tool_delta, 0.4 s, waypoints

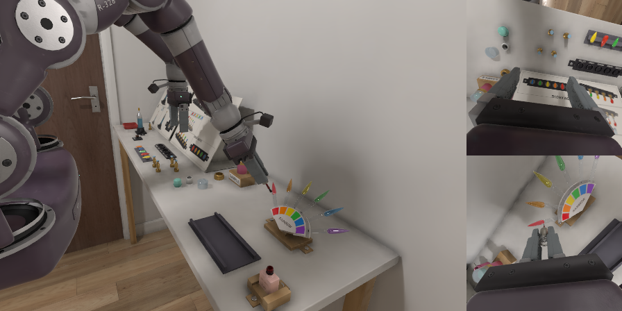R 82 268 612, 54 84 4, -16 15 -98, 17. L -187 215 910, 0 100 0, -50 0 87, 94. Base. Camera 1231, 1 33 94, 100 -4 0

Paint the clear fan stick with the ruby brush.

R502502501500499501495 L500500500500500500500 B500500500
